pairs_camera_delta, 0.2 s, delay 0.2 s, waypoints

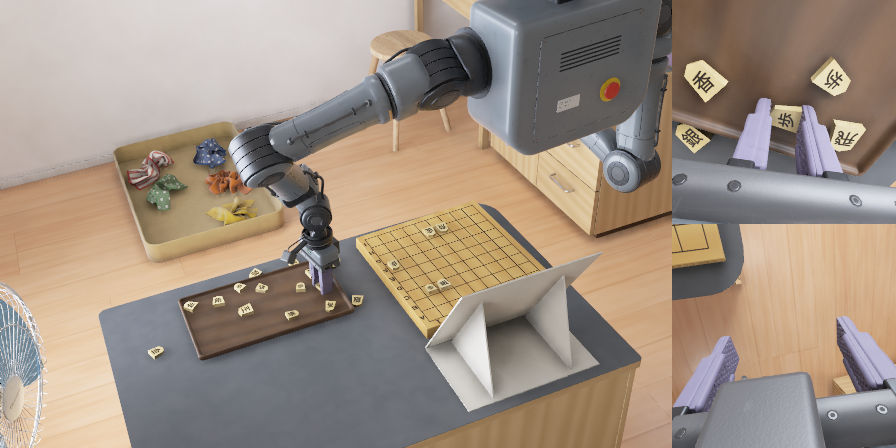R 415 -244 2165, -23 70 68, -43 -70 57, 94. L -31 139 1989, 7 80 59, -54 -47 70, 26. Base. Camera 1305, -7 -80 -59

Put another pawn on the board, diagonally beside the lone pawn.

R: position x=+0 y=+0 z=+1 rotation rx=+0.3 ry=+0.0 rz=+0.2 | L: position x=+3 y=-25 z=-15 rotation rx=+0.0 ry=-0.1 rz=+0.0 grip=-5 | base forward=+0 left=+0 turn_left=+0.0
